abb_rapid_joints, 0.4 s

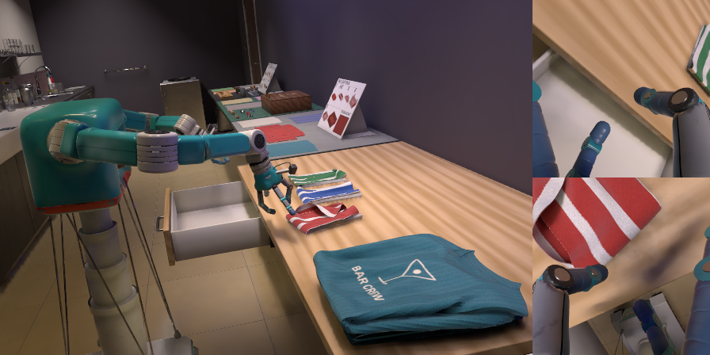R joints 71 61 -72 88 -101 64 31, 583 -308 876, 32 8 -94, -92 -20 -33, 37, tips 0 -25 123, 93 0 112, 0 25 123, -94 0 110. L joints 34 68 -41 129 31 -73 -113, 489 311 893, 71 0 -71, 71 1 71, 36, tips 0 25 123, 96 0 109, 0 -24 123, -95 0 110. Torso joints 409. Base. Camera 369 -1601 1357, 13 95 -29, 98 -17 -11
T_ROB_R: MoveAbsJ [71.4,61.4,-72.0,87.6,-101.3,64.4,31.1], vmax, fine, tool0;
T_ROB_R: g_MoveTo 37.4;
T_ROB_R: Set_thumb [0.0,-25.3,123.2];
T_ROB_R: Set_index [92.6,0.0,111.7];
T_ROB_R: Set_middle [0.0,25.5,123.2];
T_ROB_R: Set_ring [-94.4,0.0,110.2];
T_ROB_L: MoveAbsJ [34.4,67.9,-41.3,128.9,31.0,-72.6,-113.3], vmax, fine, tool0;
T_ROB_L: g_MoveTo 35.5;
T_ROB_L: Set_thumb [0.0,24.6,123.2];
T_ROB_L: Set_index [96.3,0.0,108.5];
T_ROB_L: Set_middle [0.0,-24.3,123.2];
T_ROB_L: Set_ring [-95.0,0.0,109.7];
Set_torso [409.4];
Set_base [0.0,0.0,0.0];

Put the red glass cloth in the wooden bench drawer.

T_ROB_R: MoveAbsJ [70.5,60.3,-72.3,85.2,-101.6,63.1,29.6], vmax, fine, tool0;
T_ROB_R: g_MoveTo 36.8;
T_ROB_R: Set_index [96.4,0.0,108.1];
T_ROB_R: Set_middle [0.0,25.4,123.2];
T_ROB_R: Set_ring [-96.8,0.0,107.9];
T_ROB_L: MoveAbsJ [46.2,63.4,-42.6,117.4,48.3,-78.5,-121.7], vmax, fine, tool0;
T_ROB_L: Set_index [95.9,0.0,109.0];
T_ROB_L: Set_middle [0.0,-24.4,123.1];
T_ROB_L: Set_ring [-96.6,0.0,108.1];
